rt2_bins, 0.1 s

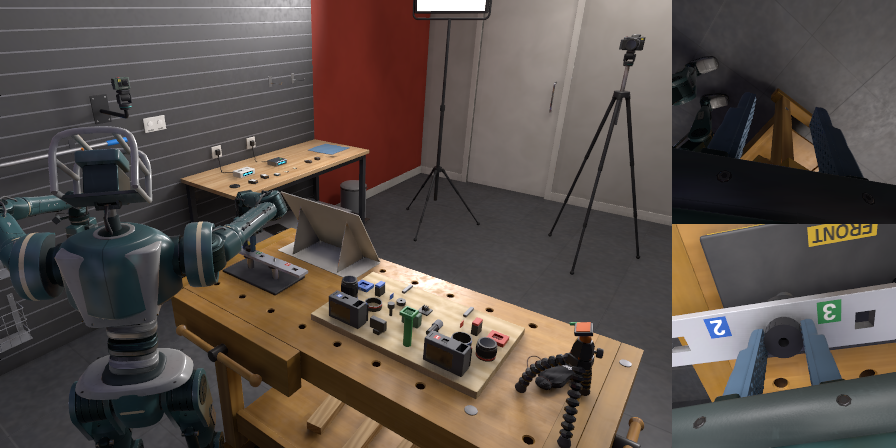R 573 -316 105, 0 2 -100, -68 -73 -2, 31. L 557 283 145, 0 0 -100, 93 -36 0, 50. Base. Camera -1198 -402 969, 91 -14 -40, -15 -99 -1

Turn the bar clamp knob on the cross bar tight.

0 128 128 128 128 128 83 255 128 128 128 128 128 128 140 128 128 128
